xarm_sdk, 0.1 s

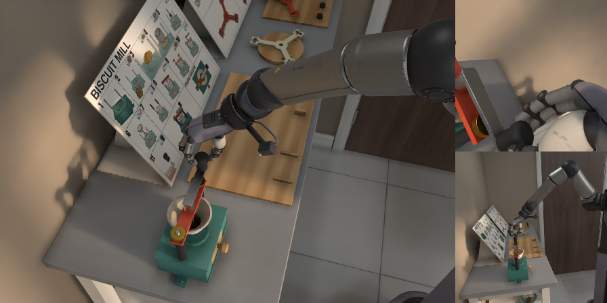R 441 -496 209, 12 -8 -99, 88 -46 14, 19, tips 9 21 104, 21 52 105, 5 54 105, -9 36 47. Base. Camera 668 -31 893, -32 -52 -79, -85 53 -1
arm.set_servo_cartesian([441.4, -496.5, 209.0, 172.1, 0.8, 62.2])
arm.set_gripper_position(200)
arm.move_thumb(9.4, 21.3, 104.0)
arm.move_index(20.7, 52.0, 104.8)
arm.move_middle(4.8, 53.7, 105.3)
arm.move_ring(-8.8, 35.9, 47.3)
base.move(0.0, 0.0, 0.0)

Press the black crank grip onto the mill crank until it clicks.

arm.set_servo_cartesian([442.3, -494.6, 214.0, 172.0, 0.8, 62.3])
arm.set_gripper_position(43)
arm.move_thumb(13.3, 40.9, 97.9)
arm.move_index(18.6, 43.5, 101.7)
arm.move_middle(4.8, 44.2, 101.3)
arm.move_ring(-8.8, 36.0, 47.2)
base.move(-0.1, 0.2, 0.0)
